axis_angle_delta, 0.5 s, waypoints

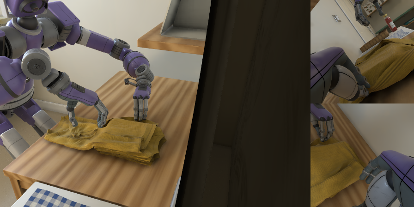R 512 -208 163, 0 0 -100, 80 60 0, 56, tips 15 11 125, 21 82 125, 4 83 125, -12 83 122. L 551 53 39, 20 -51 -84, -31 78 -55, 0, tips 13 -41 125, 21 -50 125, 3 -49 126, -13 -47 122. Base. Camera 942 -727 592, -33 81 -49, 92 39 3

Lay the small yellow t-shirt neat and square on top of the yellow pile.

right rotation: 0.11 -0.17 -0.98 0.1; gripper: 5.7; thumb: 0.0 0.0 0.0; index: 0.0 0.0 0.0; middle: 0.0 0.1 0.0; ring: 0.0 0.0 0.0
left position: 0.1 -0.3 2.5; rotation: 0.88 0.30 -0.37 7.3; thumb: 0.7 -3.8 -2.1; index: -0.2 2.3 -1.1; middle: 0.3 1.3 -0.8; ring: 0.0 0.1 0.0
base: 0.0 0.0 0.0
